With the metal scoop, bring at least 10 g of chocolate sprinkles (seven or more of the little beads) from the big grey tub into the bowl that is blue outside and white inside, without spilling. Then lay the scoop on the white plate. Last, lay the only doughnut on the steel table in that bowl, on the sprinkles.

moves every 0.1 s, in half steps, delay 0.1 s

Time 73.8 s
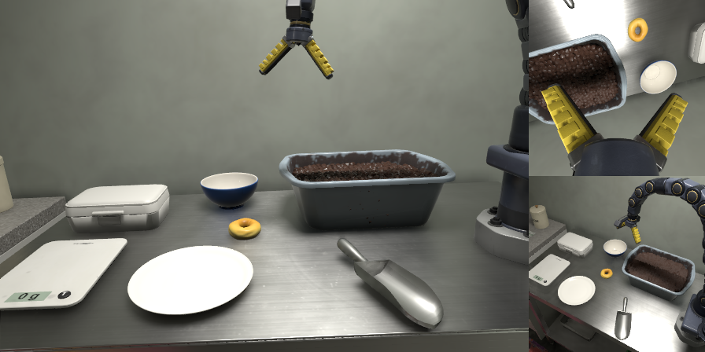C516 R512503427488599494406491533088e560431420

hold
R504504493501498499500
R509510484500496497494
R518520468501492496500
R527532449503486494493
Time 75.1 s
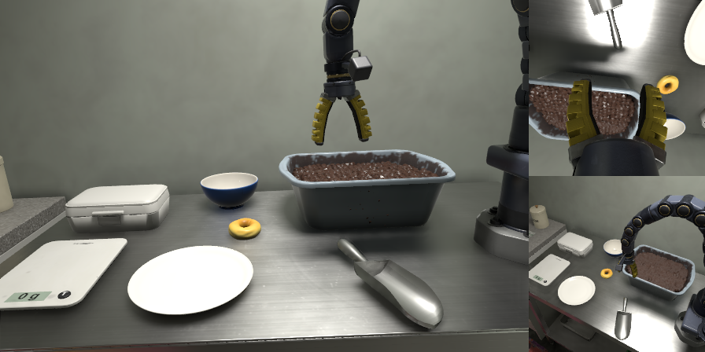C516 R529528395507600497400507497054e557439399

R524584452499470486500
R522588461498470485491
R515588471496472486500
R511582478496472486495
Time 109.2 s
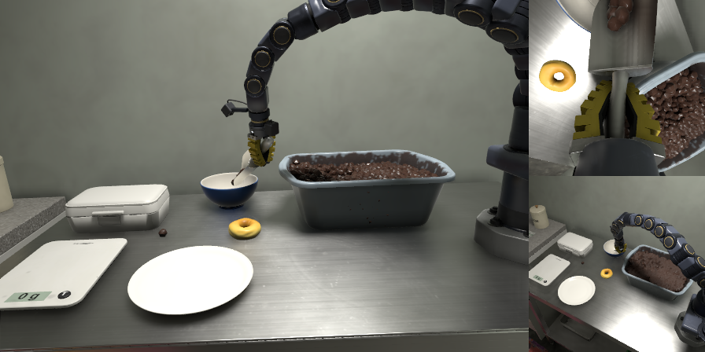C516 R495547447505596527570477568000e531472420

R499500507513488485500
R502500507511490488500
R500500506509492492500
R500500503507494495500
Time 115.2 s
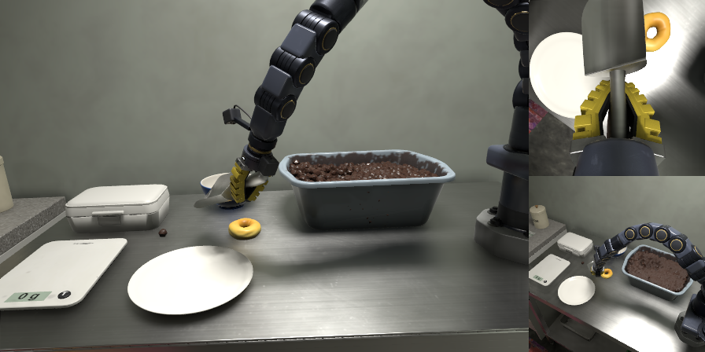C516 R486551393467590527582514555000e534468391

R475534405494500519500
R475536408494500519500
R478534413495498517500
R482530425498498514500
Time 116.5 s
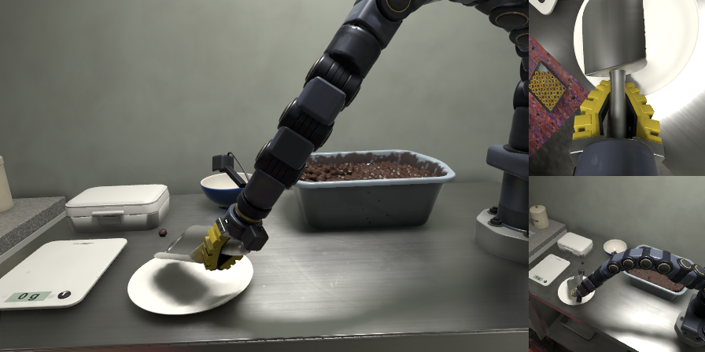C516 R478563362448583521577534555000e532483363

R496520502
R494528500
R494532500
R494532500
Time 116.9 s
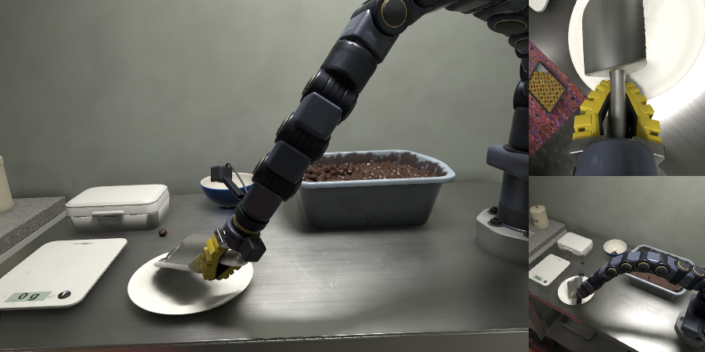C516 R477568362449583521577534555000e531486362

R494522500
R496514502500500500520
hold
R500502500
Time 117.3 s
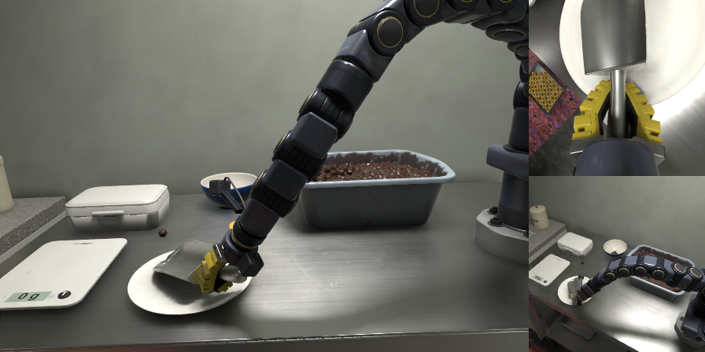C516 R476573363449583521577533555011e530492361

hold
hold
hold
R503492500
R505482497
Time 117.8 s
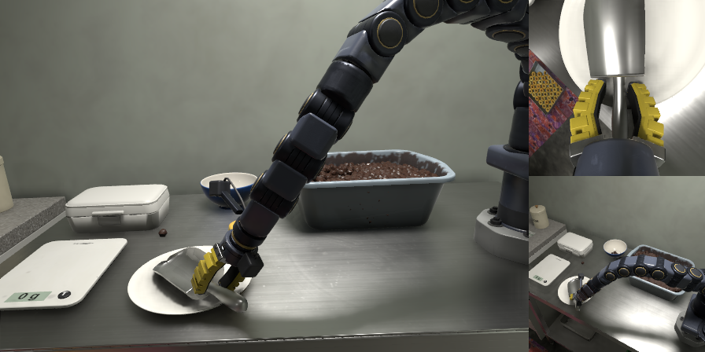C516 R477573363449583521577533555028e530492361

R510466495
R513454498500498500500
R506450511503494500500
R499456528507488501500
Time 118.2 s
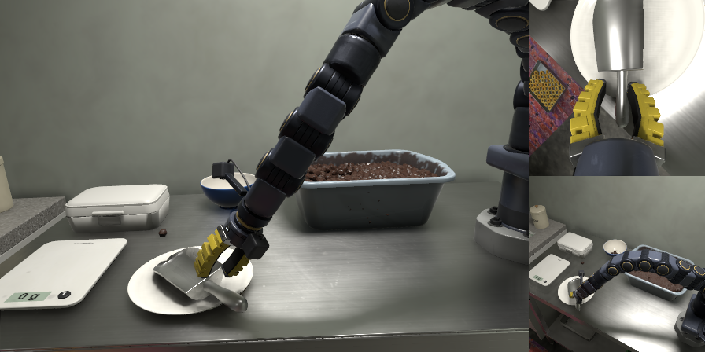C516 R479565362448583521576534556028e532485362

R482460551510480504500
R470470570513474504503
R465482581516470503500
R464488586517468505500e481494566
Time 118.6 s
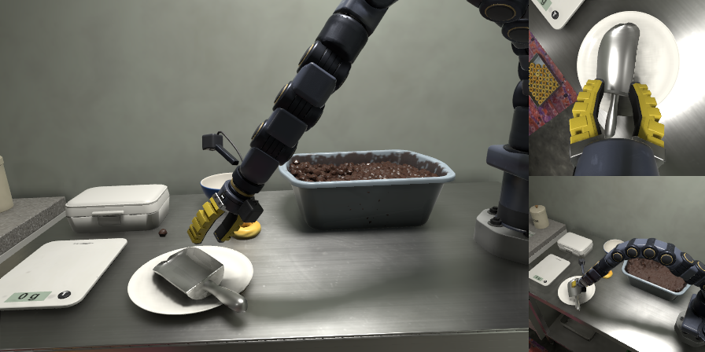C516 R474557374443580519565530570032e531478372

R462494587517468505500e481502566
R461502586517468505500e481514572
R458510586519468506497e480524573
R461516586519470506500e481532572
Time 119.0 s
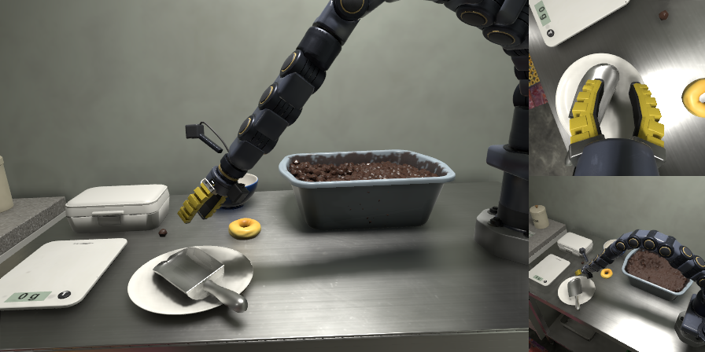C516 R465557393436575514545521587032e527479387

R467520576517474505500e485536565
R472522561514478505500e490536553
R473520554513480506500e494538543
R481516539510486504500
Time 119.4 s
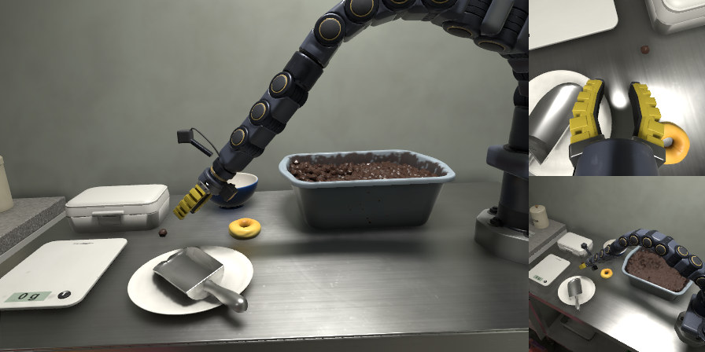C516 R458561408431572511527512596031e524486401

R491508519506492503500
R493502507503496503500
R496504507501496501500
R498504509503496500500
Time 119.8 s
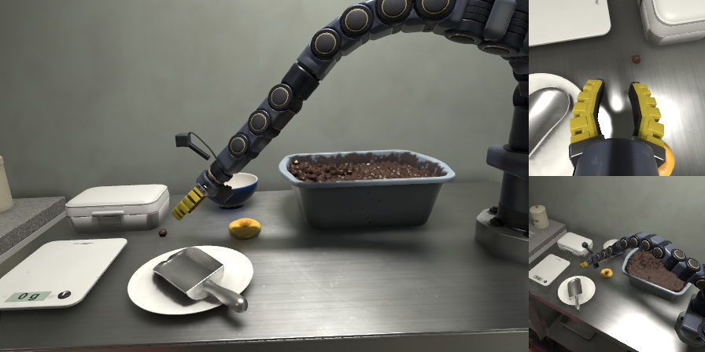C516 R456563413429570510521508597031e524491405

R496502507504498501500
R495502506
R497506506503498500500e489500509
R499508510503496500500
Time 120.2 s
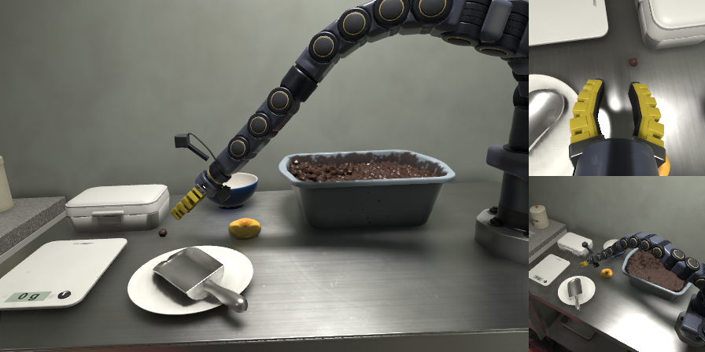C516 R455564414428569510520506598031e523492406

R494502519504498501500
R483492519504498504500
R487496515503496503500
R500508506500496500500e504510514
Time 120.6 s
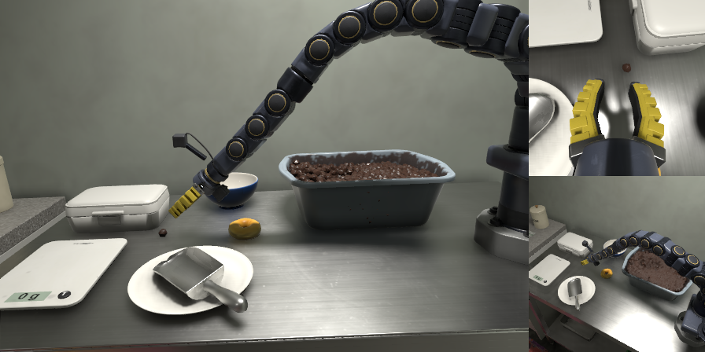C516 R453564418427568511518503598031e521492409

R508516500499496499500e509514514
R507514501500496500500e514518515
R506514503500494500500e514518515
R502512504e508516515
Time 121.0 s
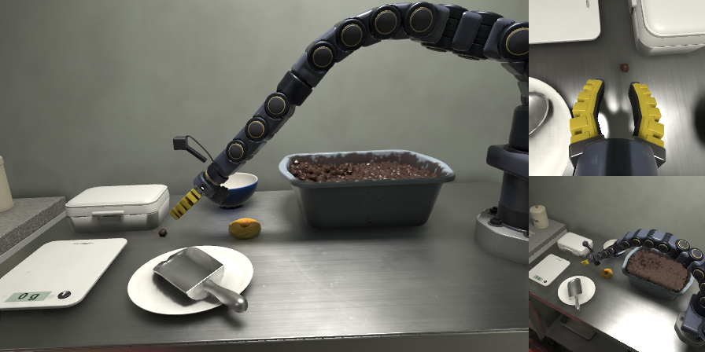C516 R453566419427568510516503599031e521494411

R495504509501496501500
R491506516503494503500
R490510520506492503500
R494510516
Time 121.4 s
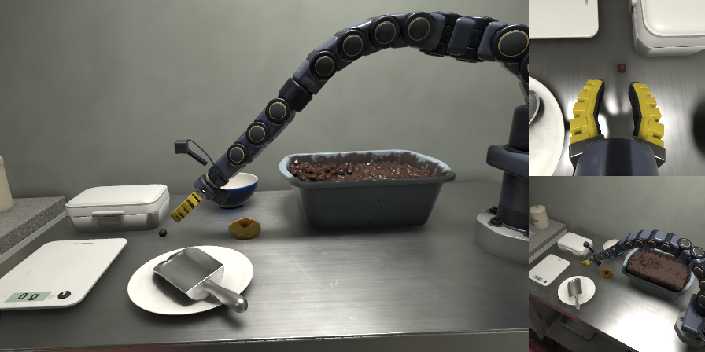C516 R452568421426567508511501599031e522497415

hold
hold
hold
R492504500
R482512502500502500500
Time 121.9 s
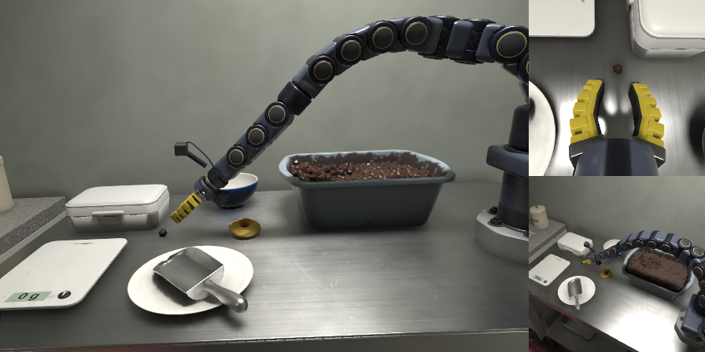C516 R452569423426567508510500599031e522499417

R475520504500502497500
R469524505500504497500
R471528506
R475528504500502500500
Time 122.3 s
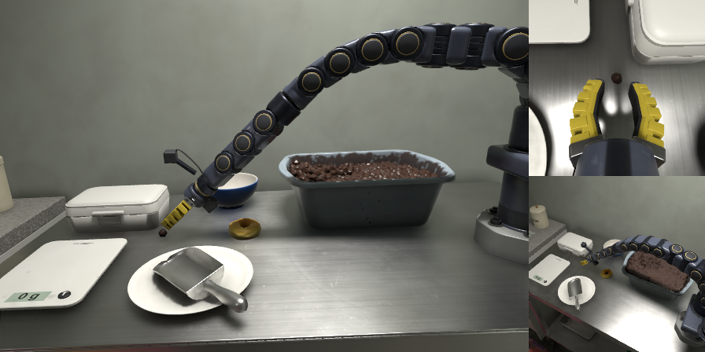C516 R446574423427568509512500599031e518504416

R479522503500502500500e492542476
R485518502
R490512502
R493510502
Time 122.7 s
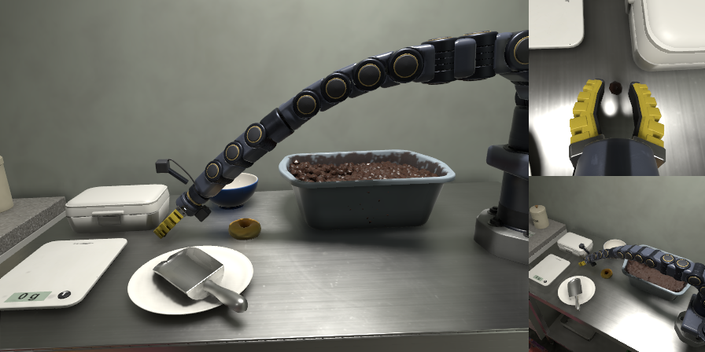C516 R441578425427568510513500599031e516514412

hold
hold
R499500499500500500481
hold
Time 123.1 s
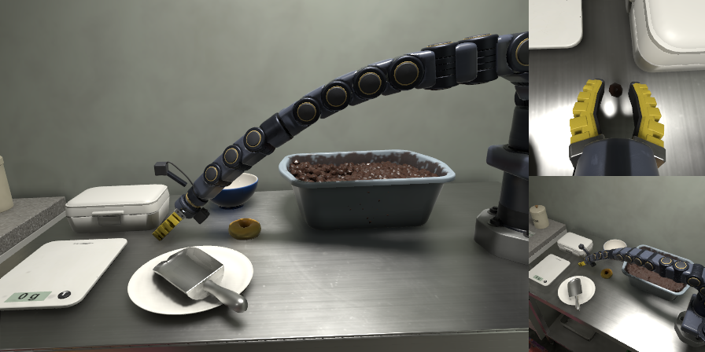C516 R441579425428568509513500599031e516516411

hold
hold
hold
hold
